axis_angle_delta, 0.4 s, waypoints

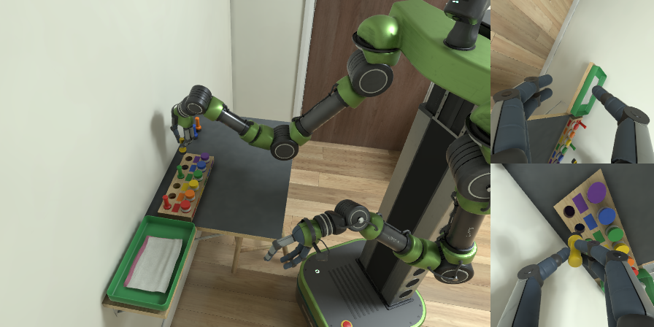R 648 -486 155, 15 -3 -99, -52 85 -11, 5, tips 0 -10 145, 12 12 146, -12 13 147. L 499 109 162, 71 0 -71, 71 0 71, 60, tips 0 39 145, 12 -38 146, -12 -38 147. Base. Camera 764 595 1045, -24 -69 -69, -95 33 0

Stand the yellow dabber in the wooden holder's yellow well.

right position: 5.0 9.1 -0.9; rotation: 0.38 0.00 0.93 4.0; gripper: 0.0; thumb: 0.0 0.7 -0.3; index: 0.0 -0.4 -0.2; middle: 0.0 -0.7 -0.3
left position: 0.0 0.0 0.0; gripper: 6.0; thumb: 0.0 0.0 0.0; index: 0.0 0.0 0.0; middle: 0.0 0.0 0.0
base: 0.0 0.0 0.0
